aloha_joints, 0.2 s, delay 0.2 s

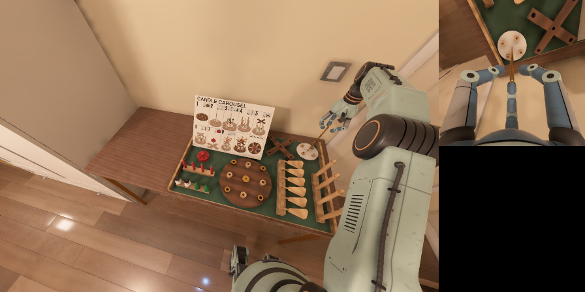R joints 14 52 40 2 81 -54, 648 -157 235, 0 0 -100, 76 65 0, 30, tips 0 -24 146, 20 11 147, -20 11 147. Torso joints 282. Base. Camera 43 228 744, 57 15 -81, 25 -97 0
[0.237, 0.914, 0.693, 0.028, 1.407, -0.946, 0.21, 0.000, -0.024, 0.146, 0.020, 0.011, 0.147, -0.020, 0.011, 0.147, 0.282, 0.000, 0.000, 0.000]

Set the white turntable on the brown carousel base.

[0.234, 0.960, 0.792, 0.029, 1.260, -0.947, 0.22, 0.000, -0.024, 0.147, 0.020, 0.012, 0.147, -0.020, 0.012, 0.147, 0.282, 0.000, 0.000, 0.000]
